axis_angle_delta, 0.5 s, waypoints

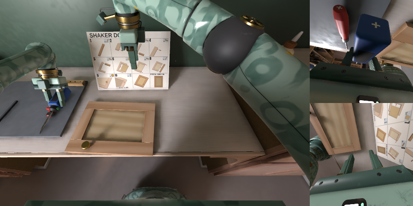R 572 77 1017, -1 0 -100, 100 1 -1, 45. L 498 449 846, -56 0 -83, 1 -100 0, 42. Base. Head 0 53. Camera 180 0 1273, 60 0 -80, 0 -100 0

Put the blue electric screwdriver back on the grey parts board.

right position: 0.0 0.0 0.0
left position: 0.0 0.0 0.1; rotation: -0.11 -0.99 -0.02 0.1; gripper: 3.1
base: 0.6 -0.5 0.0
